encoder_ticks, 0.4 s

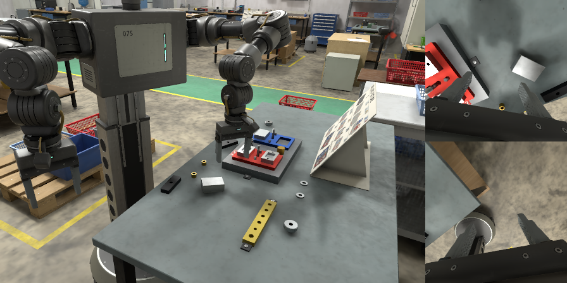R joints 111 59 -119 111 -76 6 -38, 460 -430 1002, 1 0 -100, -5 -100 0, 80. L joints 99 10 -114 99 -66 5 -21, 499 91 945, 0 0 -100, -32 -95 0, 88. Torso joints 791. Base. Camera 1114 -541 1422, -68 59 -44, 65 76 3
3308,2724,696,3308,1182,2111,1619,80,3172,2167,747,3174,1293,2108,1810,88,791,0,0,2048

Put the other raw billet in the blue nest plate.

3308,2723,696,3308,1182,2111,1619,80,3140,2050,740,3078,1309,2113,1713,88,791,0,0,2048
